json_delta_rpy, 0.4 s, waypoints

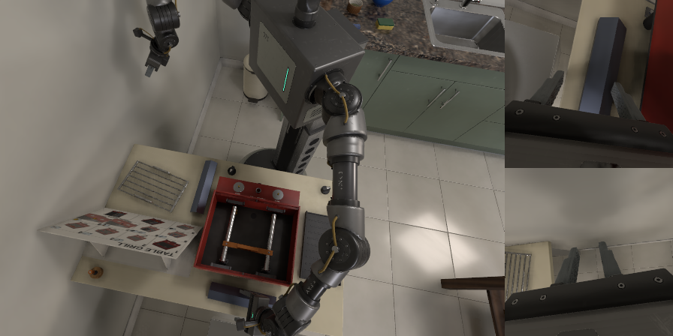R 494 -356 265, 46 -30 -84, -55 -84 0, 33. L 544 591 28, 37 -43 -82, -61 -78 13, 78. Base. Camera 525 541 1027, -24 -37 -90, -89 46 5

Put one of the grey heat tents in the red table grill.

{"right": {"position": {"x": -0.3, "y": 0.2, "z": 0.3}}, "left": {"position": {"x": -11.3, "y": -14.4, "z": -0.3}, "rotation": {"roll": 5.2, "pitch": -3.8, "yaw": 0.0}, "grip": 0.69}}
